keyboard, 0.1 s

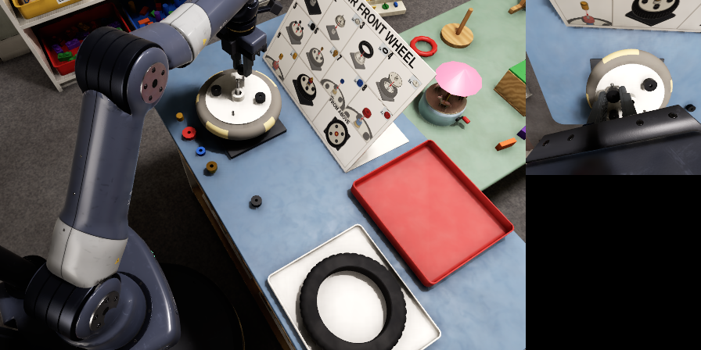R -45 710 671, -1 100 0, 73 0 -68, 24. Base. Camera 843, 0 88 47, 100 0 0

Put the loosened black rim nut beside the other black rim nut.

> r11 s13 e8 x23
